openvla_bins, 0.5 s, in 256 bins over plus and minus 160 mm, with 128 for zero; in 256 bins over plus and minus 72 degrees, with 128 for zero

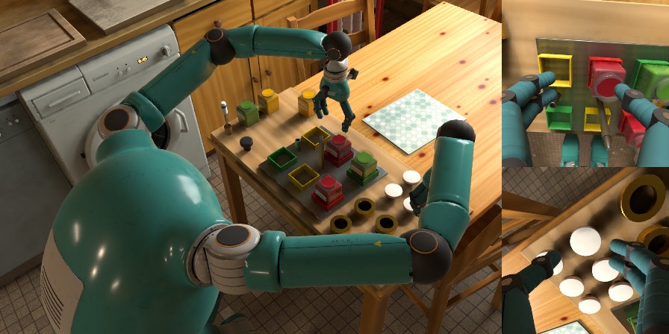R 445 98 1117, 11 68 72, -99 16 0, 57, tips 0 -38 146, 12 36 146, -12 36 146. L 230 -132 1286, 10 68 73, 60 54 -59, 69, tips 0 44 145, 12 -42 147, -12 -42 146. Base. Camera 1747, -11 -68 -73

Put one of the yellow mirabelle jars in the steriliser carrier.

128 128 128 128 128 128 116 128 128 128 128 128 128 128 128 128 102 68 188 128 128 128 141 128 128 128 128 128 128 128 128 128 128 128 128
